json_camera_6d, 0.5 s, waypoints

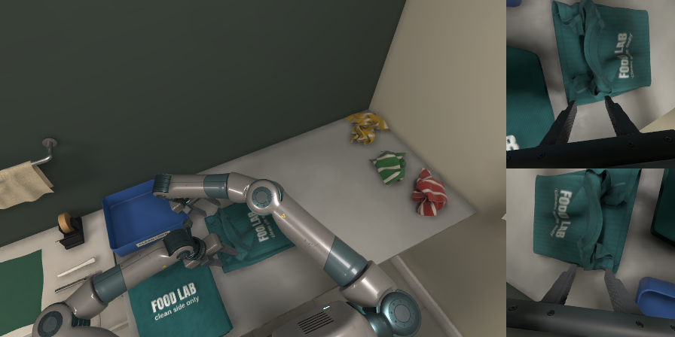R -167 155 1188, 46 38 81, -79 59 17, 60. L -92 312 1065, 46 37 81, 78 -60 -17, 60. Base. Camera 1119, -4 -61 -79
{"right": {"position": [-0.167, 0.155, 1.188], "rotation": [0.416, 0.710, -0.568, -0.787, 0.594, 0.166], "gripper": 0.060}, "left": {"position": [-0.092, 0.312, 1.065], "rotation": [-0.419, -0.709, 0.567, 0.784, -0.598, -0.167], "gripper": 0.060}, "base": [0.000, 0.000, 0.000]}

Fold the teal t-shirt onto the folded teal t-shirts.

{"right": {"position": [-0.140, 0.105, 1.143], "rotation": [0.419, 0.709, -0.568, -0.884, 0.461, -0.077], "gripper": 0.060}, "left": {"position": [-0.069, 0.260, 1.021], "rotation": [-0.420, -0.707, 0.568, 0.884, -0.460, 0.081], "gripper": 0.060}, "base": [0.000, 0.000, 0.001]}
